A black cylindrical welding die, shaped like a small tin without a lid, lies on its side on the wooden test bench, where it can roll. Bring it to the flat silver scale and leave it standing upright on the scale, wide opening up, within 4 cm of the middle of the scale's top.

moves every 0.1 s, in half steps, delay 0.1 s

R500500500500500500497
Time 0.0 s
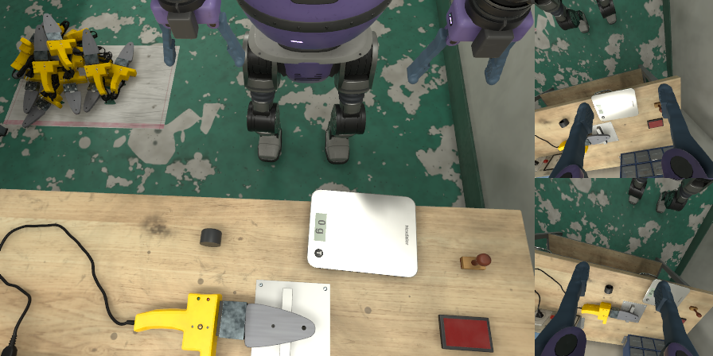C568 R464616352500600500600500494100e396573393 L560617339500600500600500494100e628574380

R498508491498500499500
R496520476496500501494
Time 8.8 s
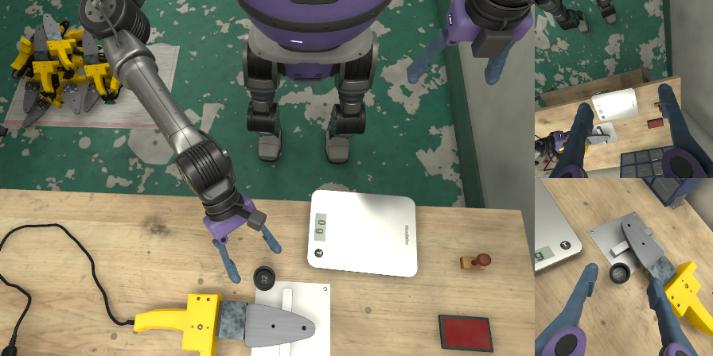C568 R481670277534572439420488441078e421618378 L560617339500600500600500494100e628574380

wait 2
R502512494
R506532487
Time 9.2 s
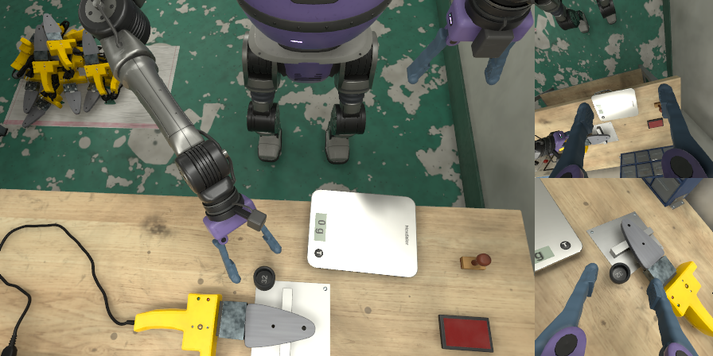C568 R481670277534572439420488441078e422618377 L560617340500600500600500494100e628574380

R512548481501500498500
R515554475499500498485
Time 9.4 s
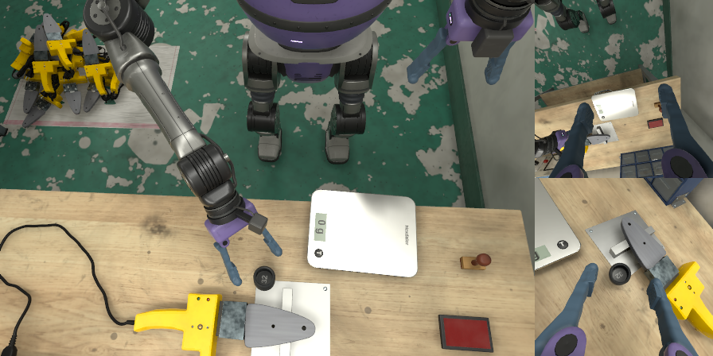C568 R482674275535572439420488441078e426621377 L560617340500600500600500494100e628574380

R512544479
R508530486
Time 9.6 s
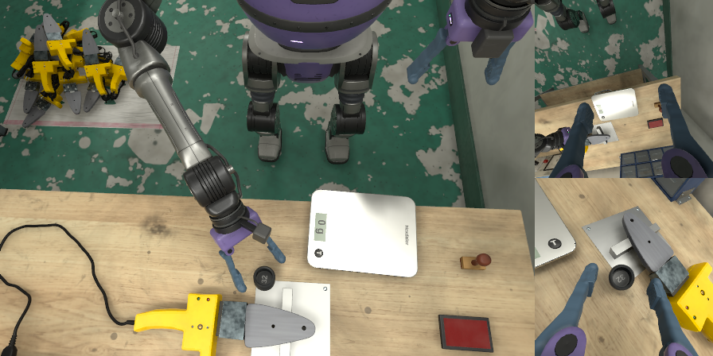C568 R484680272535571439420489441078e432623376 L560617339500600500600500494100e628574380

R503514490
hold
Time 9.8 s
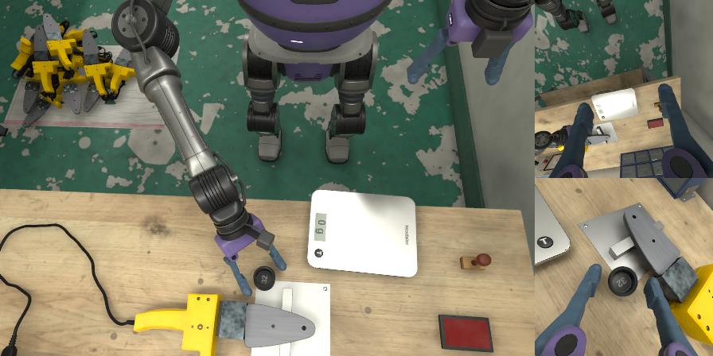C568 R485682271535571439420489441063e434624376 L560617339500600500600500494100e628574380

R500500500
R500500500500500500477
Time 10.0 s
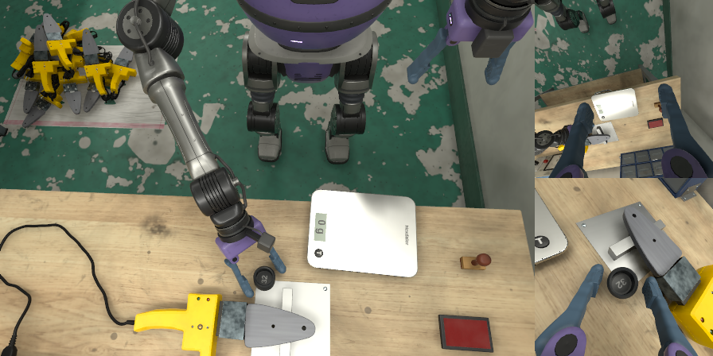C568 R485683270535571439420488441063e435624376 L560617339500600500600500494100e628574380

hold
hold
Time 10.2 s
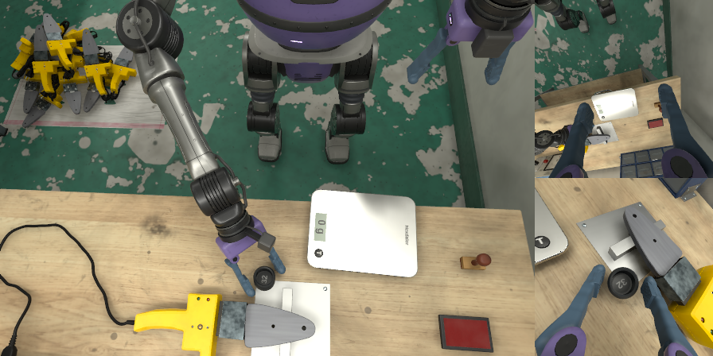C568 R485683270535571439420488441048e435624376 L560617340500600500600500494100e628574380

R502500501500500500495
hold
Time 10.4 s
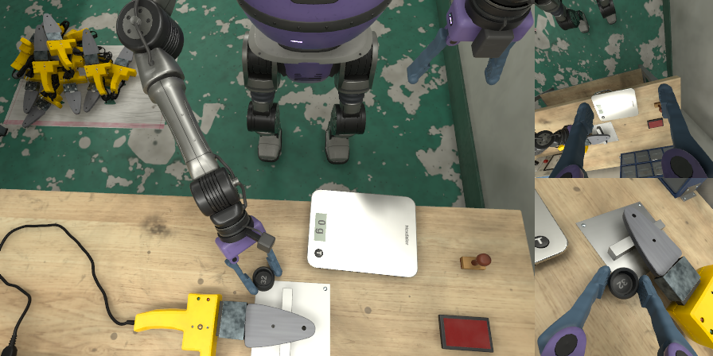C568 R485683270535571439420488441042e435624376 L560617339500600500600500494100e628574380

hold
R504480501
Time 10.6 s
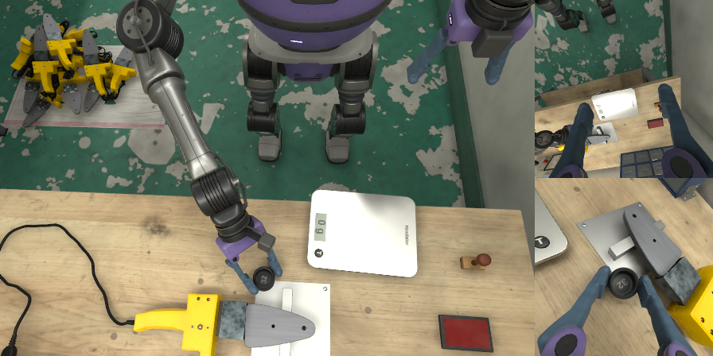C568 R485683270535571439420488441042e435624376 L560617339500600500600500494100e628574380

R511456505502500501500
R527438514504500499500
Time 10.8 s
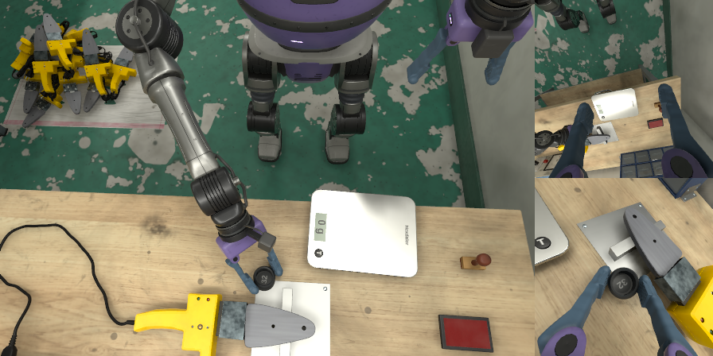C568 R486680271535571439420488441042e433622375 L560617339500600500600500494100e628574380

R549432524505500497500
R567444534507500498500
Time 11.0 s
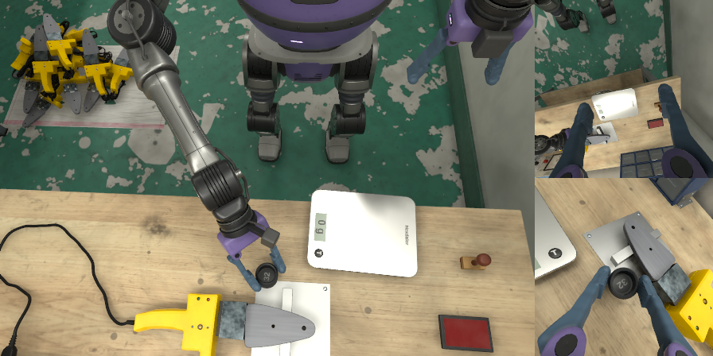C568 R490673273536572440420490441042e431618374 L560617339500600500600500494100e628574380

R576460539
R584472541505500497500
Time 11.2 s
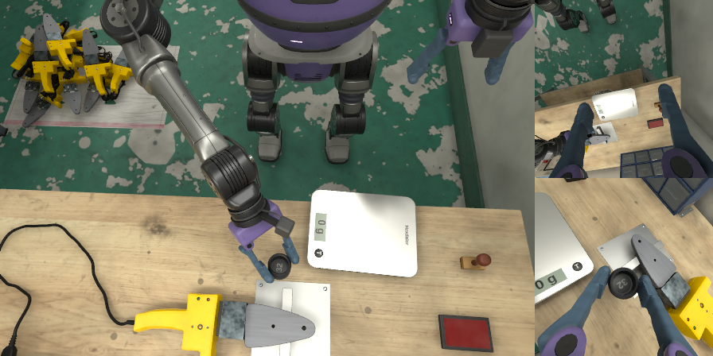C568 R497667277536573442420492441042e432616374 L560617339500600500600500494100e628574380

R585484543505500497500
R587496544505500497500
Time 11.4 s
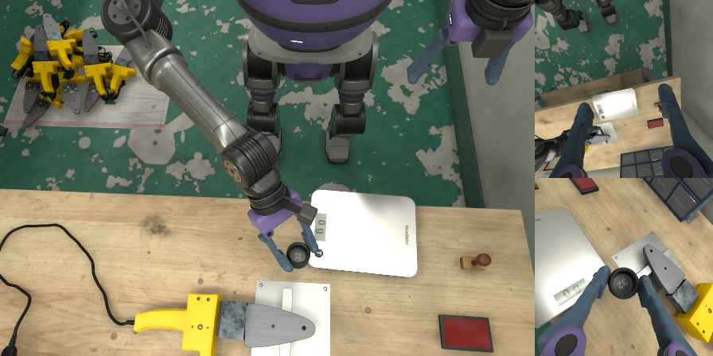C568 R504665280536574443420493441042e433615373 L560617339500600500600500494100e628574380

R587506544505500497500
R586520541506500500500
